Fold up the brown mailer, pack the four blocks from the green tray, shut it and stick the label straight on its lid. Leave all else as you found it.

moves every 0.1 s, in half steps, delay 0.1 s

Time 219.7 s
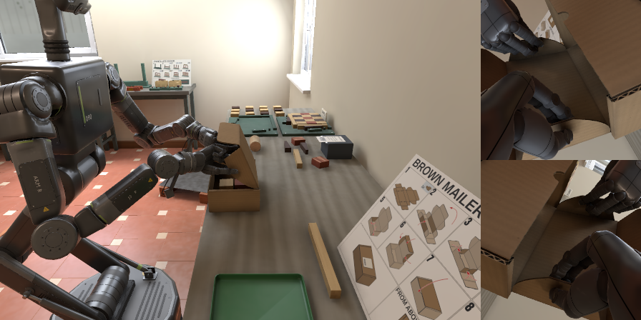C523 R493600462597524493507499600000t513533624i524547624m505545624r490543554l478542550e388614401 L492600507597525507493501600000t512469624i524454624m505455622r490457555l478458551e393608578

R486546497497500499500 L487546502502500499500t508477492m500502499e456520482
R490548500498500501500t508524491m500497499 L491548504501500502500e463516484
R494550499 L497550502e470514484
R500538500 L503538501501500504500i496509496e482508488
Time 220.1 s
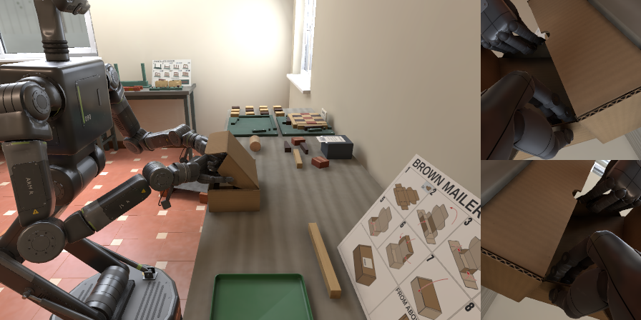C523 R489607461598520493507500600000t513532624i525546624m506545624r490543554l478542550e380615400 L489607507598520507493501600000t513468624i524454624m506455621r490457554l478458551e382613574

hold
Rt507525491i495490495 L503514501i495509495
Lt507477491i494510495
hold
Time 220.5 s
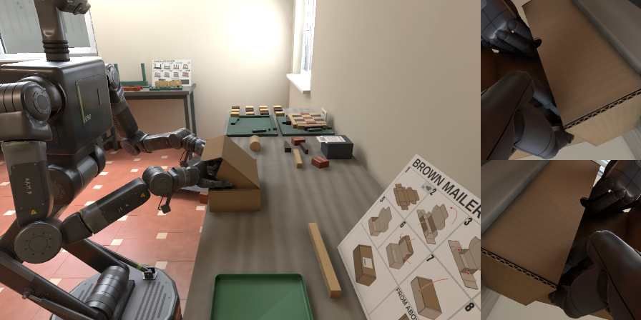C523 R489610461598520493507500600000t513532624i525546624m506545624r490543554l478542550e379615399 L489610507598520507493501600000t514468624i525455624m506455621r490457554l478458551e380614572

hold
Rt505517495i496493496m500499499
Rt501504499i499499499m500499500r500500501
Rt500499500i500501500m500501500r500500501
Rt500499500i501502500m500502500r500500501
Rt501499500i501502500m500503500r500500501
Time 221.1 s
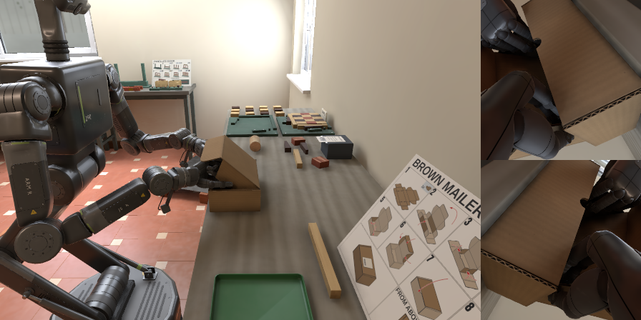C523 R489610461598521493507500600001t513530625i524546623m506545624r490543554l478542550e379615399 L489610508598520507493501600000t514468624i525455624m506455621r490457554l478458551e380614572

Rt501499499i501503500m500503500r500500499 Lt508477491i494511494
R504504499t502496499i502510501m500510501r500499502l500499501
Rt502492499i501517501m500519501r500498506l501497503
Rt503489500i499518502m500520501r500498505l501498504
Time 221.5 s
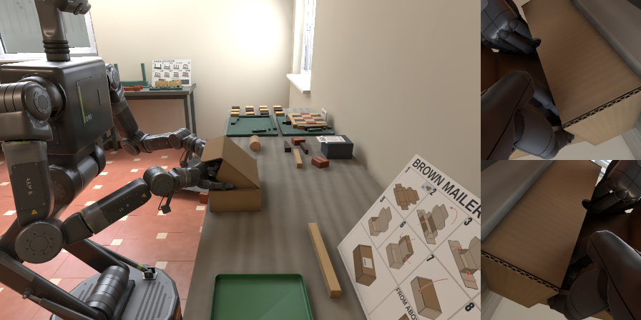C523 R489611461597522493507500600007t513526624i525549623m506548624r490543555l478542550e379615399 L489610508598520507492501600000t515468624i524455624m506455621r490457554l478458551e379614572

Rt503491499i499513501r500498507l501498506
Rt502495500i498507501r500500504
Rt500502500m501502500r500500504l500500504
Rt499506501r500500502
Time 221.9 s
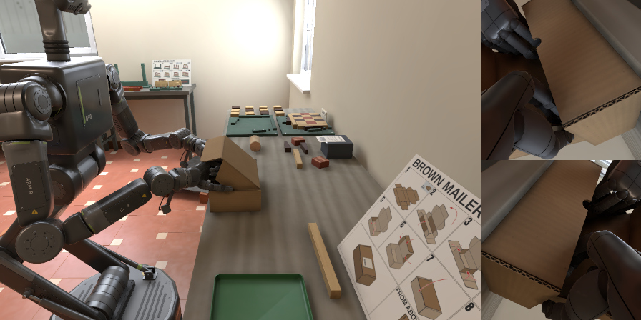C523 R489611461597522494506500600040t516515624i525569625m506569625r490540563l478539557e379615399 L489610508598520507492501600000t515468624i524455624m506455621r490457554l478458551e380614572

Rt499508501r500500502
R488496501t499506500l501500501
R449488503t500505500r500500501
R413480504t500505500
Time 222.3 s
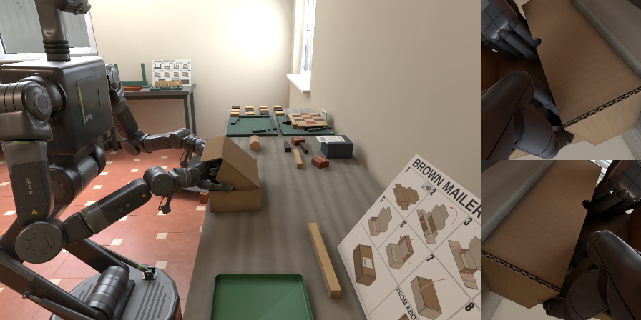C523 R488611461597522494507500600035t515520625i524570626m507570625r490541565l478539559e378615399 L489610507598520507492501600000t515468624i524455624m506455621r490457554l478458551e380614572

R400476495e407498498
R414480476e413486479
R448492438t500500499e439464435
R484498409501502502500t500499500e470448407
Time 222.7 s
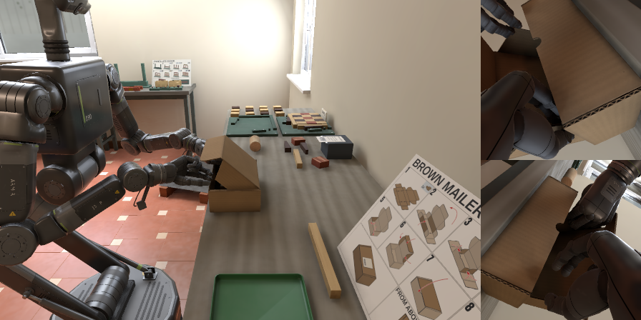C523 R470606460597522494506500600030t515525625i524570626m507570625r490541566l479539559e361614397 L489610508598520507493501600000t515468624i524455624m506455622r490457554l478458551e380614572

R515486401506506505500e496450416
R532466415514512510500
R549440440523520516500
R561422461526526521500 L503510501t508477491i495512493m500501499
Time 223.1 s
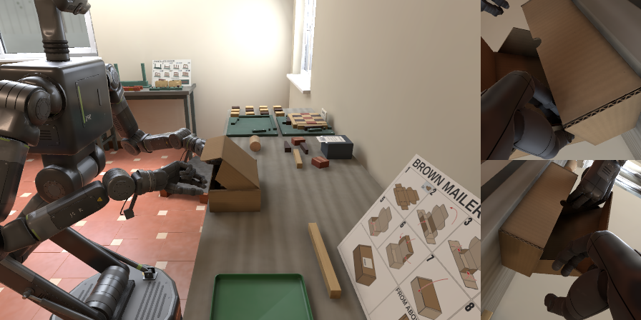C523 R470603441596526491511496599031t515524625i524570626m507570625r490541566l479539559e359605381 L489610507598520507493501600000t515468624i524454624m506455622r490457554l478458551e380614572

R568410468529528524500
R567410471530528523500
R566412477533530524500 Li498509496
R559420494535534527500
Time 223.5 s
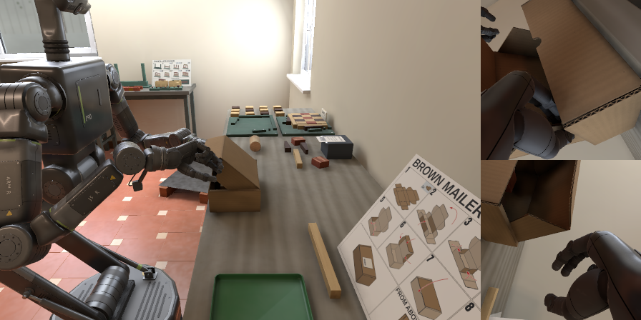C523 R483587433588544481531479593031t515524625i524570626m507570625r490541566l479539559e378610389 L489610507598520507493501600000t516468624i521455623m506455621r490457554l478458551e380614572

R542436534541538532500e636500608
R525454572544540536500e624492626 Lt507478492i500509496
R515460594546542536500e616470607 Lt506478492
R508466594546544536500e603450570 Li498510495
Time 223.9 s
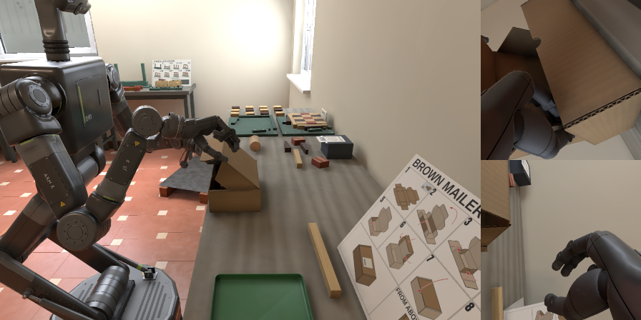C523 R491574439569568477559465573031t515524625i524570626m507570625r490541566l479539559e406609409 L489610507598521507493500600000t516467624i521454624m506454621r490456555l478458551e380614572

R501474594545542534500e589444553 Li494512494
R490484596541538532500e573446547 Lt504478492
R475500595534532525500e551458536
R463512595529526521500e536468528
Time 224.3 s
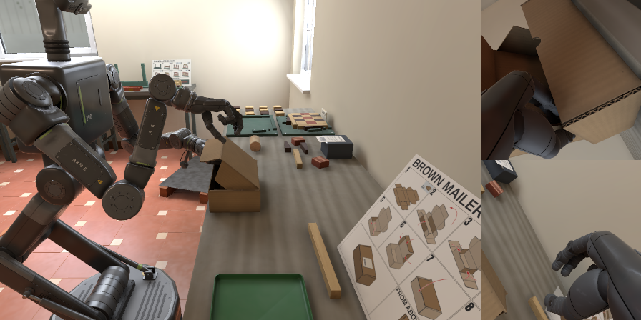C523 R490569459543589485585466540031t515524625i524570626m507570625r490541566l479539559e424599422 L489610507598521507493501600000t517468624i524455624m506454621r490457555l478458551e380614572

R458518594526522521500e529472529
R463520584524520518500e524476525
R479530558514512510500e512486504
R494538533e502496484
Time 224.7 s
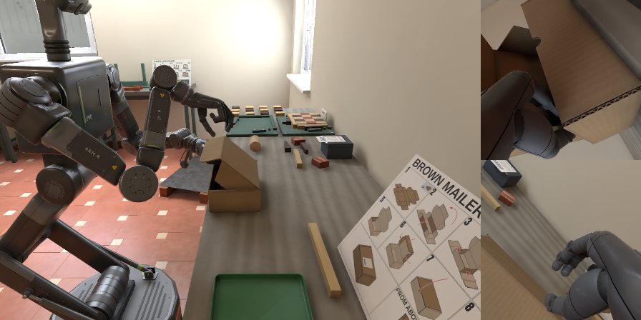C523 R482573479528596496595473518031t515524625i524570626m507570625r490541566l479539559e431593428 L489610508598521507493501600000t517468624i524455624m506454621r490457555l478458551e380614572

R500540522e499498477
R500536517e500498478
R501520509e501500487
R501506502
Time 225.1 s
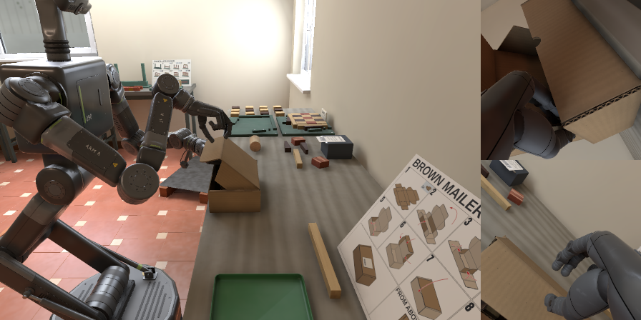C523 R481581486527596497595474516031t515524625i524570626m507570625r490541566l479539559e431592425 L489610508598521507493501600000t517468624i524455624m506454621r490457555l478458551e380614572

hold
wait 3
Lt503478492i495511494m500502500
R502500496
hold
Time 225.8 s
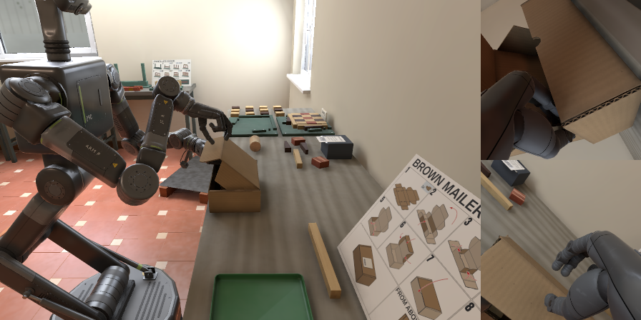C523 R481582486527596497595474516031t515524625i524570626m507570625r490541566l479539559e431592424 L489610508598521507493501600000t516468624i523455624m506454622r490457555l478458551e380614572

hold
Li496510495m499501499
hold
Rm500501500 Lt503480493i496509495
Rt500494500i500506500m500506500 Lt501491498i496505498m500501500
